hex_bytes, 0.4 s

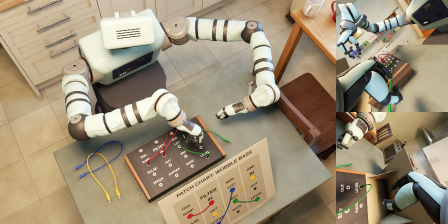R 64 1209 484, 2 96 -28, 93 -12 -35, 12, tips 12 22 104, 13 57 106, 5 36 62. L 194 1328 639, -31 95 1, 88 28 38, 12, tips 15 -22 91, 14 -57 92, 5 -36 62. Base. Camera 1414, -2 89 45, 100 2 0

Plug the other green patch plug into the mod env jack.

8017FE7FB800800800DB98008008008008008008008008006BB7CF7F083C8EF47DD87800800800800800800800800800800800800
